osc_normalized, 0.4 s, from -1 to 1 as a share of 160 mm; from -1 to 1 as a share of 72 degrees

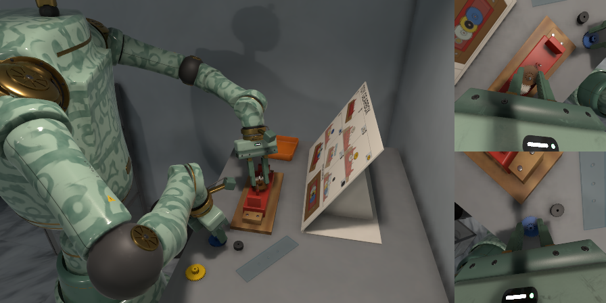R 368 -156 22, 28 18 -94, 53 -85 -1, 28. L 504 -22 73, 4 -35 -94, -100 -10 0, 27. Base. Camera 349 -767 623, 8 86 -51, 99 -12 -6

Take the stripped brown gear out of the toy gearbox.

[-0.042, -0.068, 0.083, -0.006, 0.005, -0.010, 0.48, 0.003, -0.003, -0.015, -0.001, -0.003, -0.001, 1.00, 0.000, 0.000, 0.000]
